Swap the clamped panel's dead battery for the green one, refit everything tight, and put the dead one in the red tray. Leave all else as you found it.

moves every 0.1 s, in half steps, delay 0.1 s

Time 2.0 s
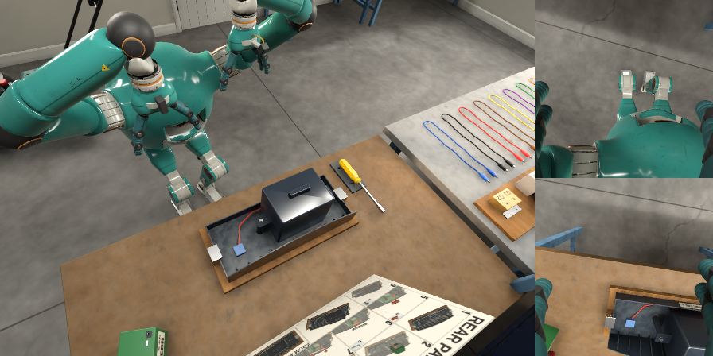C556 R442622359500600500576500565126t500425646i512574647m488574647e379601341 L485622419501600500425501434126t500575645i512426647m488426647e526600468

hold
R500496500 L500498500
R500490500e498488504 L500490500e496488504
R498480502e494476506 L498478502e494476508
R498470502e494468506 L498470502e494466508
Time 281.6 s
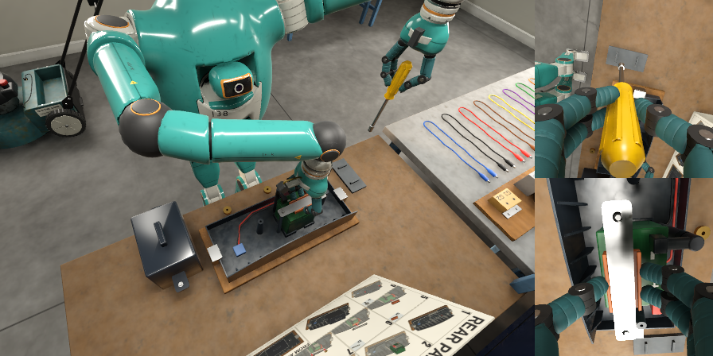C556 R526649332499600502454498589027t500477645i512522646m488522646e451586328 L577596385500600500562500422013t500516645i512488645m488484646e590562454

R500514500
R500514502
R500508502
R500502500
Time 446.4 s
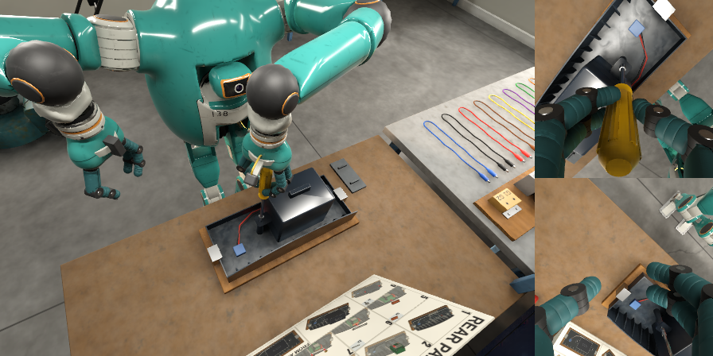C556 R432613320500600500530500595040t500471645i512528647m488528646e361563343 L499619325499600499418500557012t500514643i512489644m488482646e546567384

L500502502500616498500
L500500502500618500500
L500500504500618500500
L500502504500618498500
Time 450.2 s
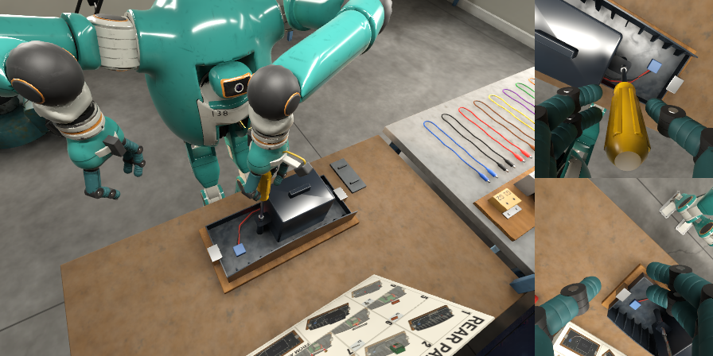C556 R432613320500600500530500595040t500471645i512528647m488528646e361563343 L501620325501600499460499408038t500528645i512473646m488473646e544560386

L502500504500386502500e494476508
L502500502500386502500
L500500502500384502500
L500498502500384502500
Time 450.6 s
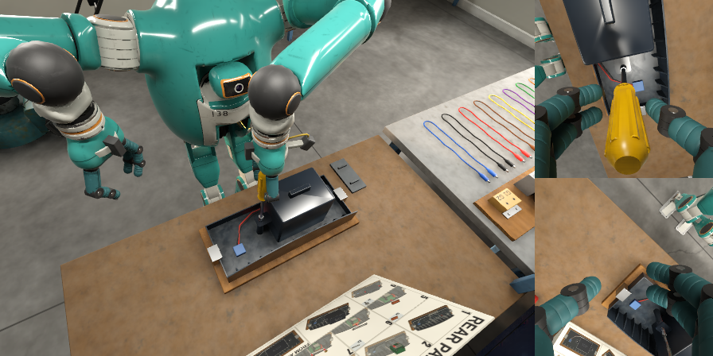C556 R432613320500600500530500595040t500471645i512528647m488528646e361563343 L501620326500600499543499410038t500528645i512473646m488473646e542556387

L500498502500384502500
L498500502500386502500
L498500502500386502500e480472508
L498500502500394500500
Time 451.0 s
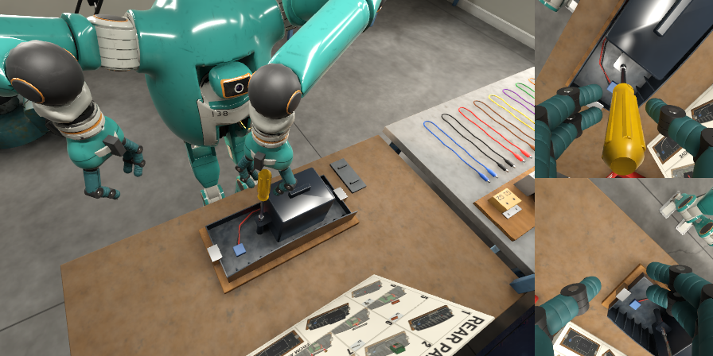C556 R432613320500600500530500595040t500471645i512528647m488528646e361563343 L501620326500600499597500475038t500528645i512473646m488473646e539551389

L498498500500434500500
L500500500500476500500
hold
hold
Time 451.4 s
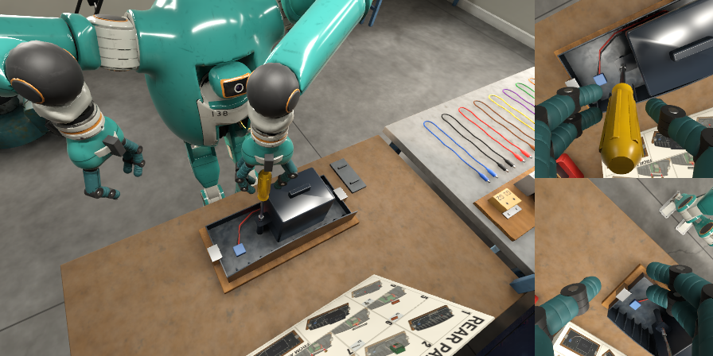C556 R432613320500600500530500595040t500471645i512528647m488528646e361563343 L500620326500600499600500505038t500528645i512473646m488473646e537549390

L500500500500498500500t500496500i500503500m500504500
L500500498t500492498i500506499m500506499
L500500498500498502500t500498500i500503500m500503500
Lt500492500i500509500m500509500
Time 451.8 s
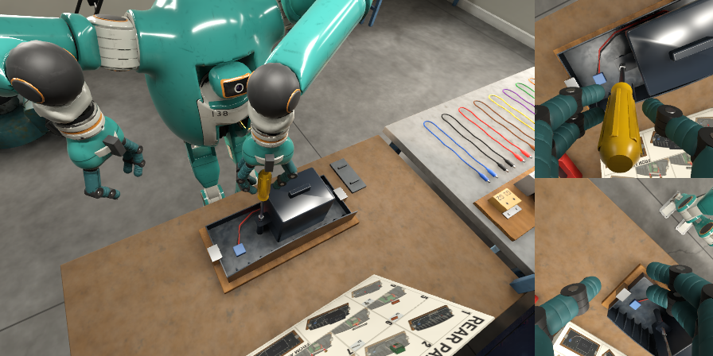C556 R432613320500600500530500595040t500471645i512528647m488528646e361563343 L500620326500600499600500506029t500523644i512477646m488477646e537549390

L500500500500500500500t500492498i500507498m500507498
Lt500476490i500519493m500519493
Lt500497501i500504501m500504501
L500500500500508500500t500505502i500497502m500497501
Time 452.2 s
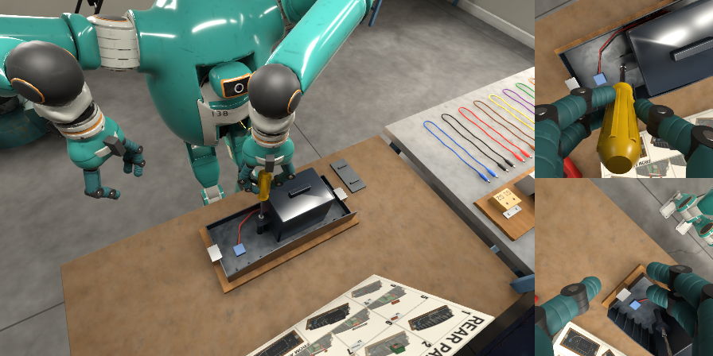C556 R432613320500600500530500595040t500471645i512528647m488528646e361563343 L500620326500600499600500506015t500516643i512487644m488482645e537549390

L500500500500548500500t500490496i500505499m500510497
L502502500500592498500t500474485i500518491m500522490
L502502498500610498500t500465478i500526486m500528486
L500500498500616498500i500523488m500529486
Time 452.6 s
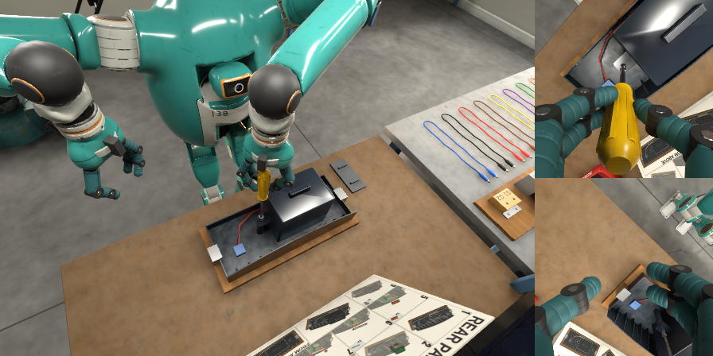C556 R432613320500600500530500595040t500471645i512528647m488528646e361563343 L501620326500600499587500451012t500515643i512488644m488482645e540552388

L500498498500616498500t500467479i500524488m500531485
L500498498500616498500t500468480
L500500498500614498500
L498500498498614498500
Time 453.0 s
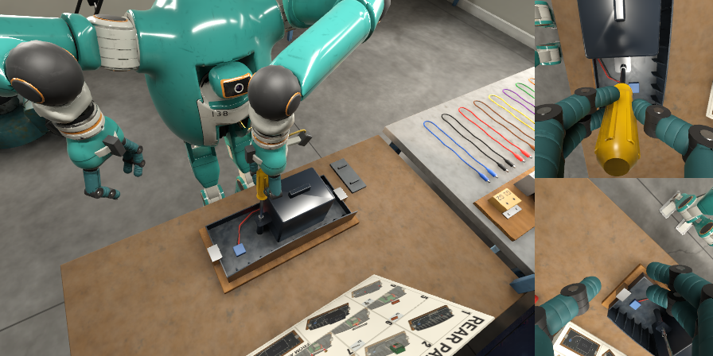C556 R432613320500600500530500595040t500471645i512528647m488528646e361563343 L501620325500600499519499402012t500514643i512488644m488482645e543558387

L498500498498616498500
L498500498500616498500
L498500498500616498500
L498500500500616498500e504512498
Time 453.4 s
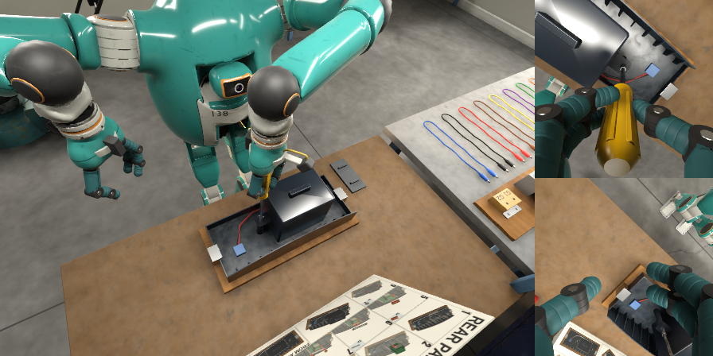C556 R432613320500600500530500595040t500471645i512528647m488528646e361563343 L500620325500600499436499423012t500514643i512488644m488482645e544562385

L496500502500616500500
L496500502500614500500i500523489m500531484
L498500500498616500500
L498500500498616500500
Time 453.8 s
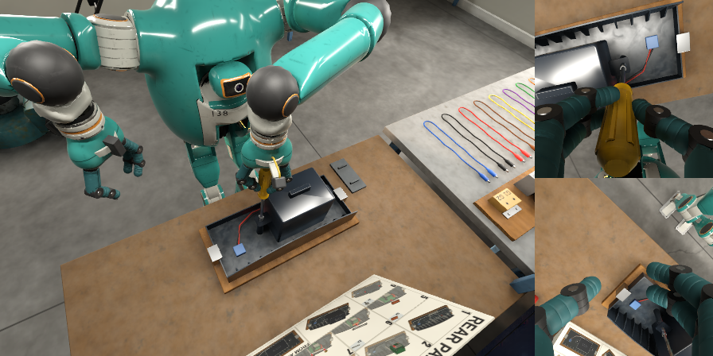C556 R432613320500600500530500595040t500471645i512528647m488528646e361563343 L500620325500600499400500499012t500514643i512488644m488482645e545566385

L498500502500616498500
L496500502500616498500
L498500502500616500500
L500500504500614500500
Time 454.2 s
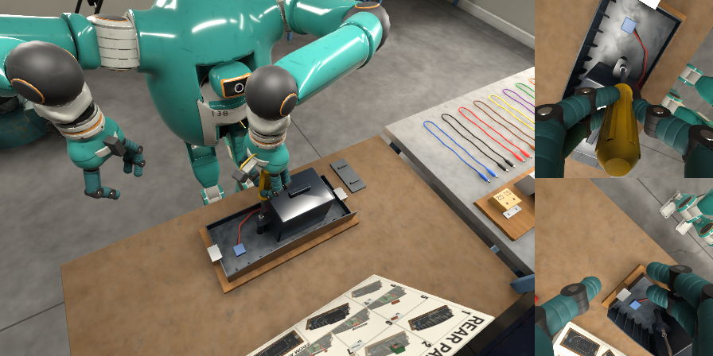C556 R432613320500600500530500595040t500471645i512528647m488528646e361563343 L499620325500600499435501576012t500514643i512488644m488482645e546569384

L502500504500616498500
L502500502500616498500i500522489
L500500502500616500500
L500500502502608500500e502504498
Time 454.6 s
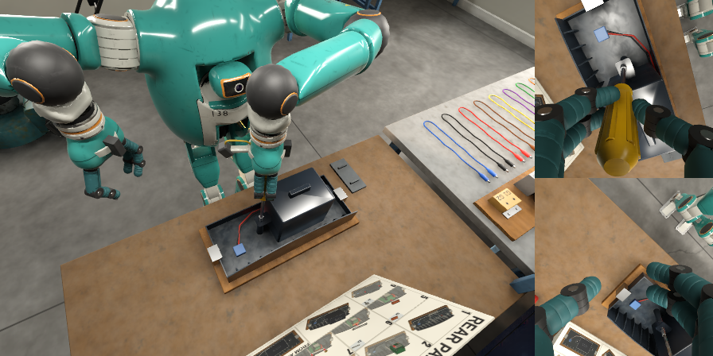C556 R432613320500600500530500595040t500471645i512528647m488528646e361563343 L500620326499600498517502599012t500514643i512488644m488482645e547572383

L502500502502566498500
L500500500500524500500
L500498500500504500500t500470482i500520491m500530485
Lt500475486i500515493m500526488
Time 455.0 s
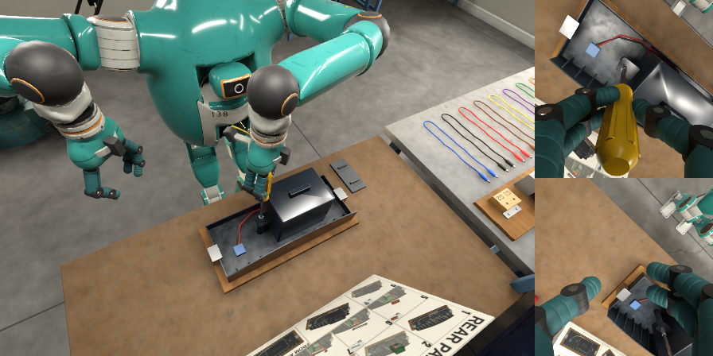C556 R432613320500600500530500595040t500471645i512528647m488528646e361563343 L500620326499600499546501589012t500514643i512488644m488482645e547572383

L500500502t500478489i500513495m500523490
L502500504500500502500
L506500504498500502500t500483492i500510496m500518493
L504500502498500502500t500494498i500504499m500506498
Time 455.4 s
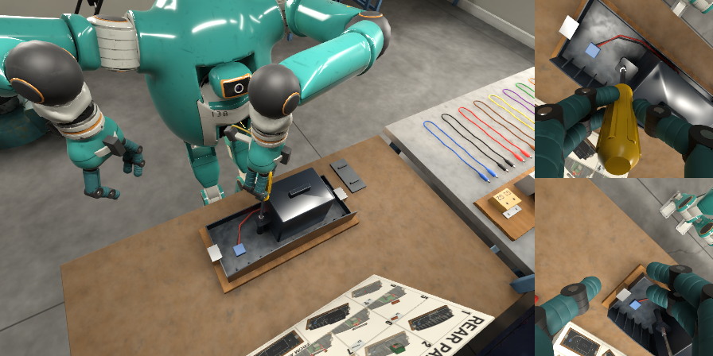C556 R432613320500600500530500595040t500471645i512528647m488528646e361563343 L500620326499600498545502589012t500515643i512488645m488482646e549572384

Lt500501500i500499500m500499500
Lt500502500i500498500m500498500
Lt500502500i500497500m500497500
Lt500503500i500496500m500496500
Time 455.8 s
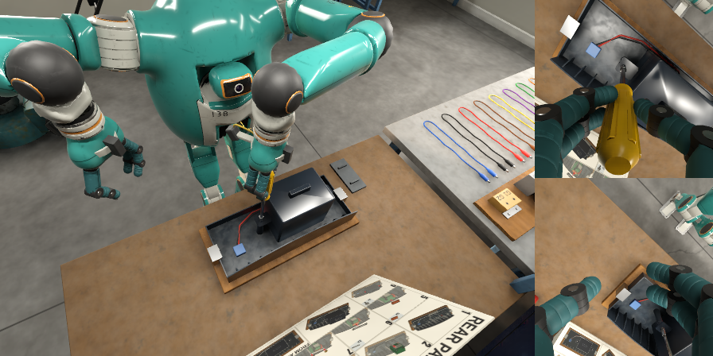C556 R432613320500600500530500595040t500471645i512528647m488528646e361563343 L500620326498600498545503589018t500517644i512486645m488480646e549572384

Lt500510501i500487501m500492500
hold
Li500491501m500496500
Lt500504501m500499501
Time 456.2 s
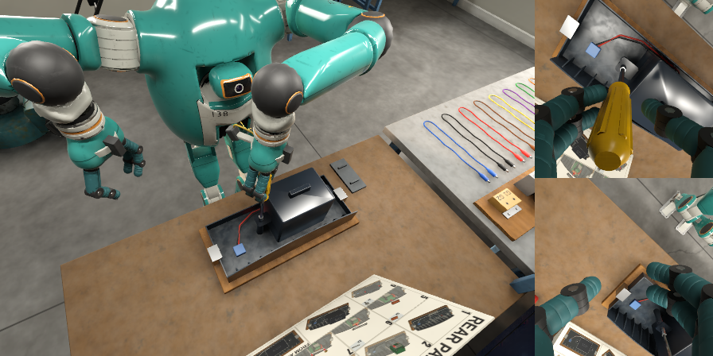C556 R432613320500600500530500595040t500471645i512528647m488528646e361563343 L500620326498600498545503589036t500526645i512475646m488473646e549572384

L500500500500492500500i500498501
L498500500500452500500
L498500498502408500500
L498500496502386502500
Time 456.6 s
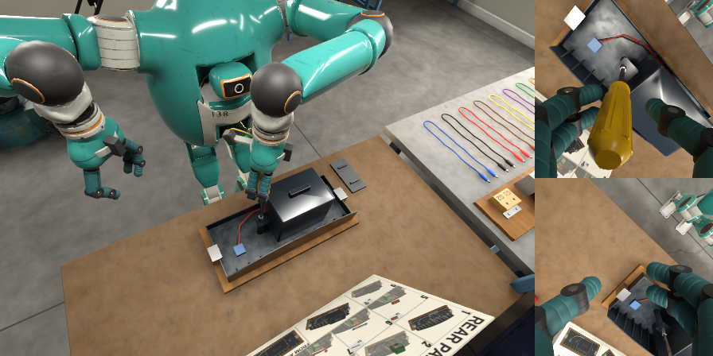C556 R432613320500600500530500595040t500471645i512528647m488528646e361563343 L500620326499600497522503598038t500528645i512473647m488473647e549572384

L498500496500382502500
L500498496500382502500
L500500496500382502500
L500500496502382502500
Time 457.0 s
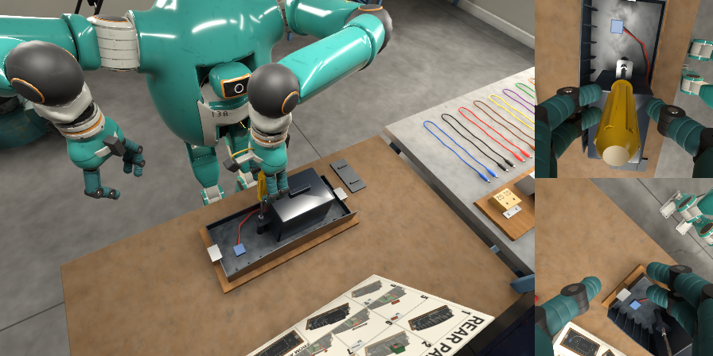C556 R432613320500600500530500595040t500471645i512528647m488528646e361563343 L500620325500600497430502571039t500528645i512473647m488473647e547569384

L500500498502382502500e490480502
L502500498500384502500
L504498498500384500500
L502500498500382502500
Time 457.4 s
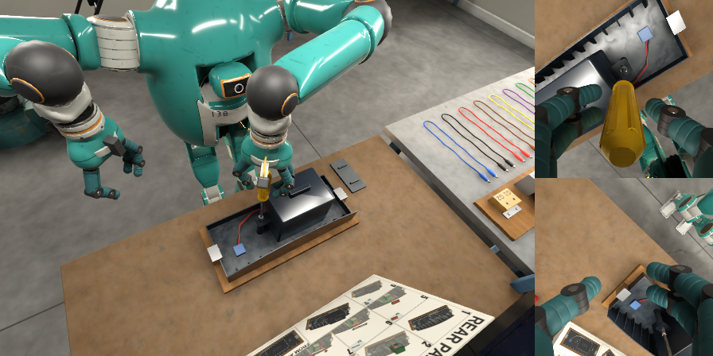C556 R432613320500600500530500595040t500471645i512528647m488528646e361563343 L500620325501600498400501491039t500528645i512473647m488473647e545565385

L502500498500382502500
L502500500500382502500
L502500502500382502500
L502500502500382502500e492478508
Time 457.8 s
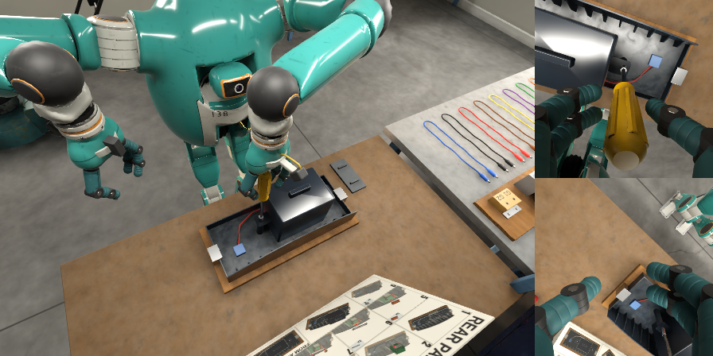C556 R432613320500600500530500595040t500471645i512528647m488528646e361563343 L501620325501600499445499417039t500528645i512473647m488473647e544562385

L502498502500382502500
L502498502500384502500
L502502502500382502500
L500500502500382502500
